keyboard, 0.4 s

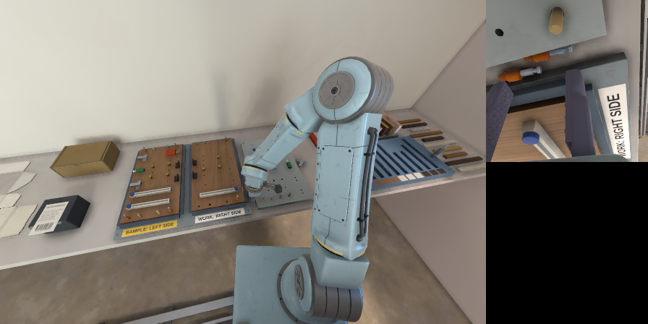R 41 625 341, 0 100 -1, 11 0 -99, 47. Base. Head 2 49. Camera 655, 0 76 65, 100 0 0

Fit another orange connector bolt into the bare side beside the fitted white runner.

> d2 f8 s4
